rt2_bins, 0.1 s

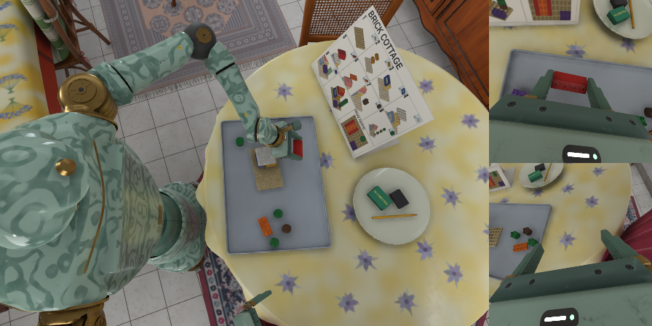R 464 -297 166, 72 26 -64, 34 -94 0, 110. L 594 203 92, 69 -8 -72, -11 -99 1, 62. Base. Camera 384 -83 1039, 2 25 -97, 100 -6 1

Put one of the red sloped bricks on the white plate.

0 128 128 128 128 128 128 0 128 127 130 128 127 114 133 128 128 128
